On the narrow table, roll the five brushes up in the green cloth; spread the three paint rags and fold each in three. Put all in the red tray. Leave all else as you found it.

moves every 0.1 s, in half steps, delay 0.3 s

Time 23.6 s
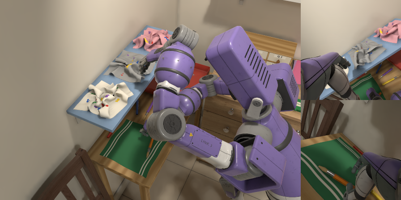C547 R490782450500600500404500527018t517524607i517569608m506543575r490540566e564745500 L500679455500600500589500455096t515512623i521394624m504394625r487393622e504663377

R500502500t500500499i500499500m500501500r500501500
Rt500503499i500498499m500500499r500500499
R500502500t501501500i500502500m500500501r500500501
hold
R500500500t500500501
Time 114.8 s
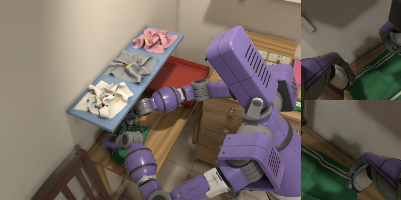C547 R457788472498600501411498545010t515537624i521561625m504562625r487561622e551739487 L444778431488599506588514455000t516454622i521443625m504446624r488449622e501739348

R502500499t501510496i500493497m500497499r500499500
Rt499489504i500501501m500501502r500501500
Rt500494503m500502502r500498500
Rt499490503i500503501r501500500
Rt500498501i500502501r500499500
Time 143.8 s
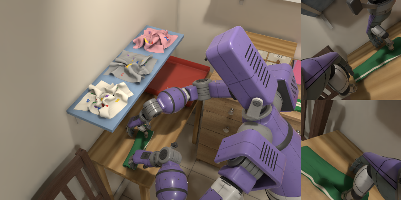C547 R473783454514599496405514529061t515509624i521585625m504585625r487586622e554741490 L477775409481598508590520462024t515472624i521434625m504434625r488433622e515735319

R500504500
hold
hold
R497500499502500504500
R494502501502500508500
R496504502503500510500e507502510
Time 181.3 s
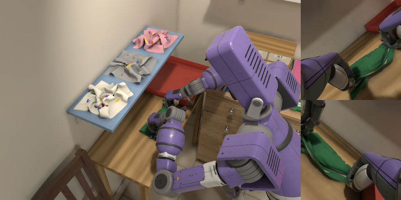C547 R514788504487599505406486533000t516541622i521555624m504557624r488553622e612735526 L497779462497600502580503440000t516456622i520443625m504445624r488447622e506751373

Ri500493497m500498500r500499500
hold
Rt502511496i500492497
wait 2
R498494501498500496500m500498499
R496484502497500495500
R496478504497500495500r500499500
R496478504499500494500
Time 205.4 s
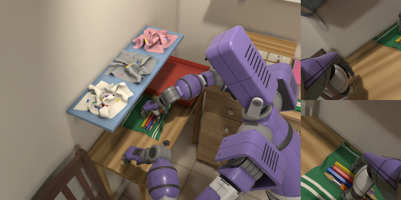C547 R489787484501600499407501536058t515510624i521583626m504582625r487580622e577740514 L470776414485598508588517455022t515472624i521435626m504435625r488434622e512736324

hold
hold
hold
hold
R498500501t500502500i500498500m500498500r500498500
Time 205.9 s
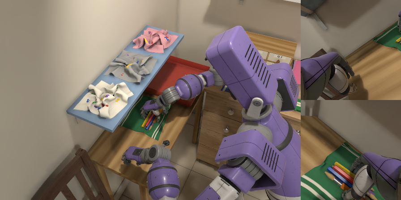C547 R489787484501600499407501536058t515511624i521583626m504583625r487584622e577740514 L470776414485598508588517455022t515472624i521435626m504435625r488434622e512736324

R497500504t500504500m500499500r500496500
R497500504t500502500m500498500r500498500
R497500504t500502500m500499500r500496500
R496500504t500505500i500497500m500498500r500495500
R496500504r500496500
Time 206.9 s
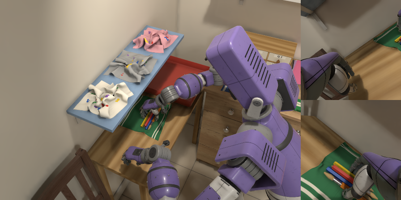C547 R487787486501600499407501536051t515514625i521580626m504580625r487577622e577740514 L470776414485598508588517455022t515472624i521435626m504435625r488434622e512736324

Rr500499500
hold
hold
hold
hold
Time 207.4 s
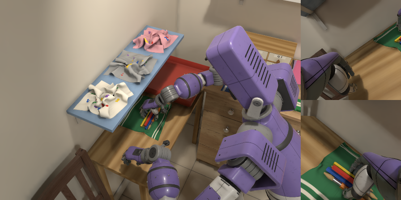C547 R487787486500600499407501536048t515516624i521579625m504579625r487576622e577740514 L470776414485598508588517455022t515472624i521435626m504435625r488434622e512736324

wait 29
Rr500499499
hold
Rr500499500
hold
hold
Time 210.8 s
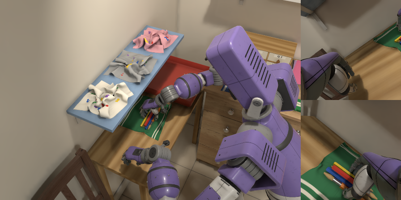C547 R487787486500600499407501536048t515516624i521579625m504579625r487575622e577740514 L470776414485598508588517455022t515472624i521435626m504435625r488434622e512736324

hold
hold
hold
hold
hold
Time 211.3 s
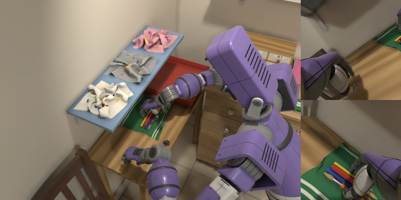C547 R487787486500600499407501536048t515516624i521579625m504579625r487575622e577740514 L470776414485598508588517455022t515472624i521435626m504435625r488434622e512736324

hold
Rm500498499
hold
hold
Rt500505500i500497500m500498500r500499500
Ri500497500
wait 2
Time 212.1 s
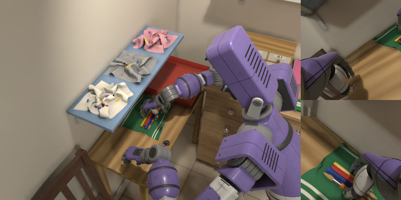C547 R487787486500600499407501536047t515517624i521578625m504578624r487575622e577739514 L470776414484598508588517455022t515472624i521435626m504435625r488434622e512736324

hold
Rr500499500
Rt500504500
Rt500502500i500499500m500499500
Rt500499500i500501500m500501500r500501500
Rr500502500
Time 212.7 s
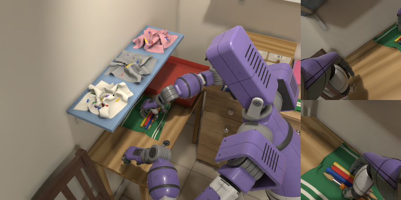C547 R487787486500600499407501536046t515517624i521578625m504578625r487574622e577739514 L470776414484598508588517455022t515472624i521435626m504435625r488434622e512736324

Rt500498500i500502500m500502500r500503500
Rt500498500i500503500m500503500r500503500
Rt500496500i500504500m500504500r500504500
Rt500491500i500508500m500508500r500511500
Ri500506500m500506500
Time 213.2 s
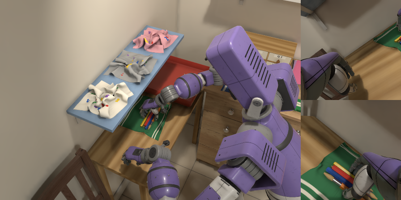C547 R487787486501600499407501536051t515514624i521580625m504579625r487576622e577739514 L470776414485598508588517455022t515472624i521435626m504435625r488434622e512736324

Rt500496500i500503500
hold
Rm500500501
hold
hold
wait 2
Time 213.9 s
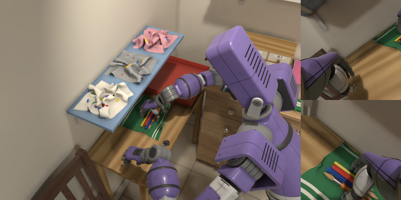C547 R487787486501600499407501536066t515506624i521588625m504587626r487587622e577740514 L470776414485598508588517455022t515472624i521435626m504435625r488434622e512736324

R500480500 L508500516499498498500t500502500i500498500m500498500r500498500
R500460500 L518500531498498496500m500497500r500497500
R500458500501500502500 L522500540498498496500t500504500i500497500m500496500r500496500e480518541
R504464503t500503500i500497500m500497500r500497500 L525500546498498496500
R520480512t500504500m500499499e515484517 L530502554497498495500i500498500
R534494523t500510500i500494500m500497499r500494500 L537506564496496493500
R548500532t500504500m500495500r500496500 L541506573496496493500
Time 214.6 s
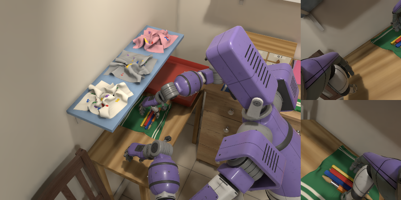C547 R487781486500600500407500536066t515506624i521588625m504587626r487587622e576737515 L473776419486599507589515456027t515474624i521433626m504432625r488431622e510739330

R556500536t500503500i500498500m500498500r500495500 L544508579496496493500
R557502538t500508499i500494500m500496500r500495500 L540508574496494493500
R555502537t500504500i500495500m500496500 L540510570496494493500e497518587
R542504530t500503500i500495500m500495500r500496500 L533510557497496495500e498510568
R533506526t500502500i500496500m500495500r500496500 L525510546498498496500
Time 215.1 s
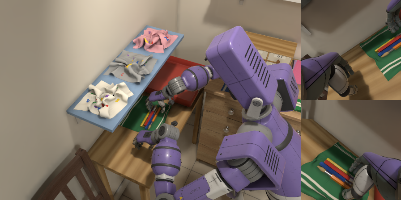C547 R497778493499600500407500536053t515513624i521581625m504582625r487581622e587735521 L484777437492600504591509459030t514476624i521431626m504430625r488430622e506748351

R529508521m500495500 L522512540498498496500
R529510521t500504500i500498500m500499500r500497500 L522514538498498496500
R527512522t501510499i500494499m500498500 L519514538498498496500
R522512518t500502500i500498500m500497500r500498500 L516514532500496496500
R513506509t500504500i500497500 L510508520
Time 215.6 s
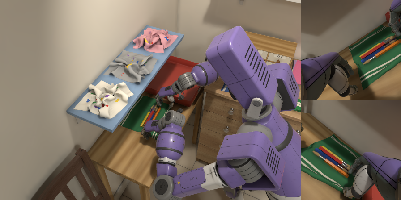C547 R509779501500600500407500536040t515519624i521574625m504575625r487574622e600733526 L492780452497600501593503462030t514476624i521431626m504430625r488430622e506752370

Rt499497501i500501501 L504502504500500500500
R500500500
Ri500501500
R500502500t500501500i500498500m500498501r500498500 L500502500
R500510500t500505499i500497499m500499500 L500510500
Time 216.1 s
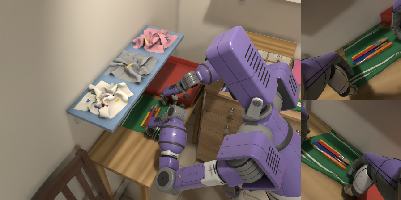C547 R514782504500600500407500536031t515525624i521570625m504571625r487572622e606732527 L496783459500600500593500464030t514476624i521431626m504430625r488430622e509754377

R500520500t500503500i500498500m500498500r500498500 L500516500
R499524498t500503500i500498500r500498500e497502499 L500518500
R500520500t501508498i500495499m500497499r500498500 L502516499
R501514502t500502500i500499500m500499500 L501514497
R502512499t500497500m500499500 L500510500
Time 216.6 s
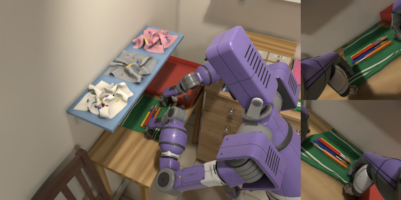C547 R514785504500600499407500536028t515526624i521569625m504570625r487569622e606732527 L496785459500600500593500464030t514476624i521431626m504430625r488430622e509755377

R499510498 L500508500
R498508501t500499500i500498500m500498500r500498500 L500506500t501497500i500503500m500502500r500503500
Rt500503500i500498500m500499500r500495500 L498506501t501496500m500501500r500506500
Rt500509499i500496499m500499500 L496506502t501491498i500505499m500502500
R498502501t500502500i500497500m500496500r500498500 L496506502t501485496i500509498m500504499r500504500
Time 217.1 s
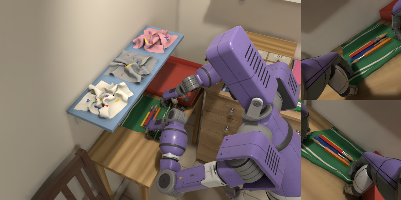C547 R514788504500600500407500536026t515527624i521567625m504568625r487568622e606733526 L496788459500600500593500464030t514476624i521431625m504430625r488430622e510756376

Rt500501500m500499500r500497500 L496506502t501487496m500504499r500503500
R498502501t501507498i500495499m500497499r500497500 L496504502t501488496i500508498m500504499
R498502501t501516495i500491497m500496499r500496500 L496504502t501491497i500506498m500503499r500502500
Rt501516495i500490497m500495499 L495504503i500505499m500503500r500502500
R498500501m500496499r500498500 L494502501m500502500r500502500
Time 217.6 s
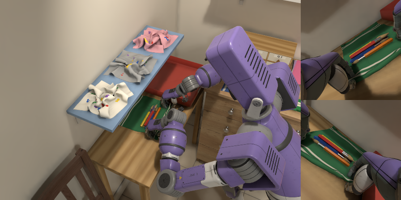C547 R513788505500600500407500536017t515532624i521563625m504564625r487562622e606733526 L495788459499600500593501464007t516460621i521440624m504436624r488437622e510756376

Rt501507497i500494498m500497499r500498500 L494502501t500496499i499504499m500502500r500502500
R496500502t501507497r500498500 L494502501t500495499i499505499m500502500r500503500e494492501
Rt501507497i499493498m500498500r500498500 L494502501t500494499m500502500
Rt501508497m500498500 L494502501i500506498m500502500r500502500
Rm500498500r500499500 Lt501493498i500506498m500502500r500502500
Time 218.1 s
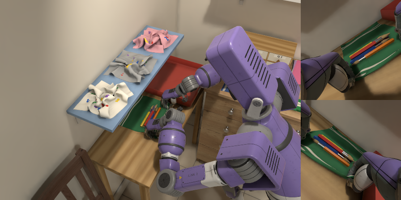C547 R513789505500600500407500536000t516544620i521557624m504559623r488558622e605734526 L494788460500600500593500464000t516455620i521444623m504440623r488440622e510755376

Rt501509497i500492498m500498500r500498500 L498504501t501492497i500507498m500502500r500502500
R498500501 Lm500502500r500502500
Ri499491497m500497499 Lt501492497i500507498m500502500r500502500
Rt501511496i499491497r500498500 Li500507498m500502500
Rm500497499
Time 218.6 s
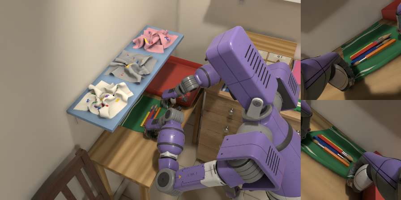C547 R513788505500600500407500536000t516543621i521556624m504557624r488555622e605734526 L493788460500600500593500464000t516454620i521445624m504443623r488444622e509754377

Ri500490497 Lt501492497i499508497m500502499r500501500
Lm500503499r500502500
R502498499m500497499r500499500 L502500499
R504496498t502512495i499490496 L504498498
R504494498 L505496497t502492497
R505494497 L505494497i499509497
R510494497501500502500 L507496496501500502500
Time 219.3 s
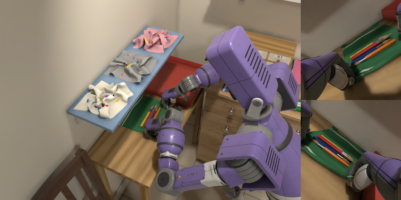C547 R513788505500600500407500536000t516543622i522556625m504555624r488553622e605733526 L493788460500600500593500464000t515453620i521446624m504446623r488447622e509754377

R513496495502502504500 L511498495502502504500t502492497r500501500
R514498493502502504500 L514498493502502504500
R515500490502500504500 L514498493502502504500i500510496m500502499
R516500492502502504500 L514498493502502504500
R519498493502502504500 L513498491502500504500t503491496
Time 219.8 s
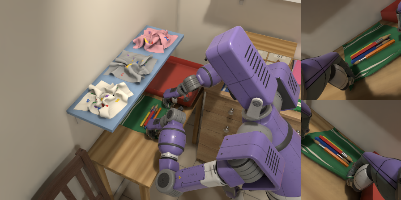C547 R515787504498600500407498537000t516543622i522556625m504555624r488552622e607733527 L495787459498600501593502463000t514452620i520445625m504446623r488448622e509755376

R521498492502502504500 L515498490500500504500t501508504i500500501m500499502r500502500
R521500492502502504500 L515500490500502504500t501506504i500503501m500501502r500505500
R520500490502500504500 L518500491502502504500t500504503i500505500m500502501
R521500489500500504500 L518500491502502504500t500498501i500507499m500504500
R522500491502502504500 L518498491503502505500t500495500i500507498m500505500
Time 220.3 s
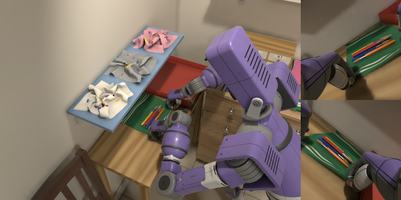C547 R519786502495600502408494538000t516543622i522556625m504555624r488552622e612733527 L499786457495600502593506463000t515453621i521445625m504446624r488449622e510756374

R515500495502502504500 L513498494m500505500
L504500496t501495499i499503499m500501500
R500500500 Lt502487496i498509497m500504498
Lt503479493i498513495m501506497
Lt501500499i500501499m500500499r500496500
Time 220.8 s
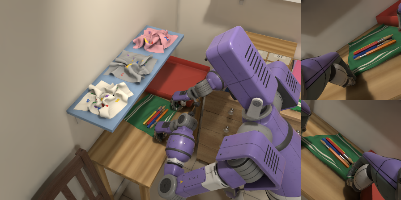C547 R524786499491600504408491539000t516543622i522556625m504555624r488552622e616733527 L503786455491600504592510461000t514458625i522449626m504449626r488453622e511758371

Lm500499500
Lt501501499
Lt501498499
hold
Lt501496499
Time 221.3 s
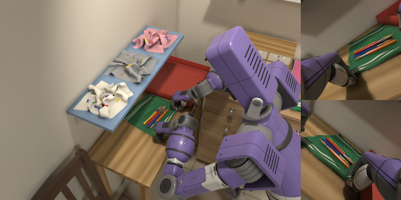C547 R525786499491600504408490539000t516543622i522556625m504555624r488552622e617733527 L503786454491600504592510461000t514458625i521450626m504450625r488451622e511758371

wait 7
Lt501497499
hold
hold
Lm500501500
hold
hold
hold
hold
Li501498501
hold
Lt501497499
Lt501497499
Lt501497499
